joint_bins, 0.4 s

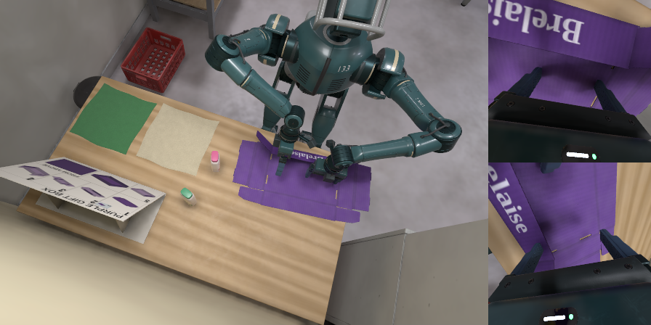R joints 123 21 -117 114 -91 62 -4, 447 -39 878, 39 5 -92, 91 9 40, 110. L joints 112 35 -115 106 -77 74 -107, 439 133 835, 3 0 -100, -12 99 0, 101. Torso joints 250. Base. Camera 867 -98 1883, -34 -6 -94, -32 94 5

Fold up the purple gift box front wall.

136 132 135 132 138 135 124 255 128 128 128 129 128 128 129 235 128 128 128 128
